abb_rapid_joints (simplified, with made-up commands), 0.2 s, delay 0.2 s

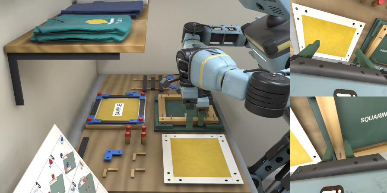R joints 123 1 -105 98 -85 80 -84, 389 50 50, -3 -10 -99, 1 -99 10, 29. L joints 126 51 -92 115 96 -92 64, 460 231 153, 0 0 -100, 0 -100 0, 110. Torso joints 387. Base. Camera 576 1239 655, 3 -92 -39, -100 -3 -1
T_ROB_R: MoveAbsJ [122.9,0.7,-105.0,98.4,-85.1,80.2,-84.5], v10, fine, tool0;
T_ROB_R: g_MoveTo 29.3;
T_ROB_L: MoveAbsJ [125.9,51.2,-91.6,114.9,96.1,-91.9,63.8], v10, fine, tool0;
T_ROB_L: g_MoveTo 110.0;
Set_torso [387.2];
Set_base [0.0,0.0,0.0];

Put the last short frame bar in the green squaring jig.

T_ROB_R: MoveAbsJ [121.8,0.7,-104.5,98.0,-85.7,78.5,-84.7], v30, fine, tool0;
T_ROB_R: g_MoveTo 0.0;
T_ROB_L: MoveAbsJ [125.9,51.4,-91.6,114.8,96.1,-91.8,63.6], v10, fine, tool0;
Set_base [0.1,0.0,0.0];
